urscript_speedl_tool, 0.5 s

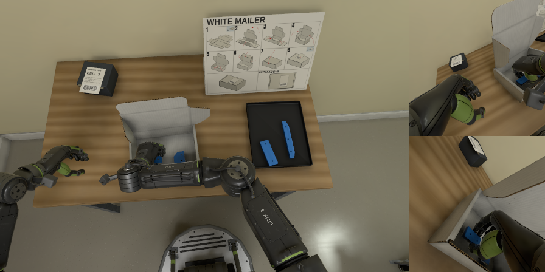R -178 899 252, 27 96 3, -13 0 99, 21, tips 15 28 124, 21 64 126, 4 64 125, -12 57 121, -28 60 109. L -387 797 205, 34 94 -1, -4 1 -100, 26, tips 15 -26 124, 21 -67 125, 4 -67 126, -12 -67 121, -27 -70 109. Base. Camera 938, 0 93 36, 100 0 0

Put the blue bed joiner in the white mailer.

speedl(in_tool([0.006, -0.001, 0.027, 0.00, 0.00, 0.00]), a=5) # right
rq_move(238) # right
set_thumb([0.000, 0.000, 0.000]) # right
set_index([0.000, 0.000, 0.000]) # right
set_middle([0.000, 0.000, 0.000]) # right
set_ring([0.000, 0.000, 0.000]) # right
set_little([0.000, 0.000, 0.000]) # right
speedl(in_tool([0.000, 0.000, 0.000, 0.00, 0.00, 0.00]), a=5) # left
rq_move(185) # left
set_thumb([0.000, 0.000, 0.000]) # left
set_index([0.000, 0.000, 0.000]) # left
set_middle([0.000, 0.000, 0.000]) # left
set_ring([0.000, 0.000, 0.000]) # left
set_little([0.000, 0.000, 0.000]) # left
set_base([0.000, 0.000, 0.000])
